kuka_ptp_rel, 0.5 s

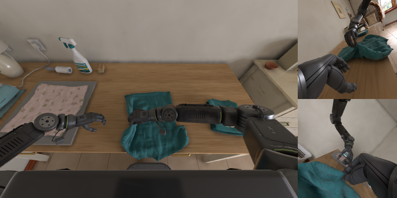R joints 55 37 -94 114 97 -11 -46, 340 88 890, 0 57 -82, 0 82 57, 0, tips 11 33 105, 19 41 105, 3 42 106, -11 38 102, -23 40 92. L joints -36 67 9 122 107 -43 -50, 329 252 874, -4 -33 -94, -58 78 -25, 40, tips 13 -13 105, 17 -65 105, 3 -66 105, -10 -66 102, -23 -68 91. Torso joints 743. Base. Head 0 54. Camera 125 1 1403, 58 0 -81, 0 -100 0

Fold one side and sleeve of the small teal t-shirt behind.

L: PTP_REL {A1 -2.48, A2 -1.08, A3 -2.01, A4 1.47, A5 -3.55, A6 8.89, A7 16.02}
L: GRIP(40.2)
